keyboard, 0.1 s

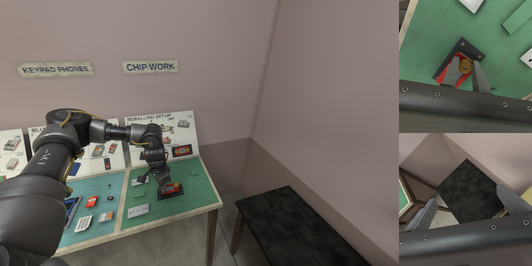R 555 316 131, 6 66 75, 96 16 -22, 110. L -176 563 457, 0 100 0, -66 0 75, 24. Base. Camera 609, 0 50 87, 100 0 0

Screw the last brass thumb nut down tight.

L> e12 x7
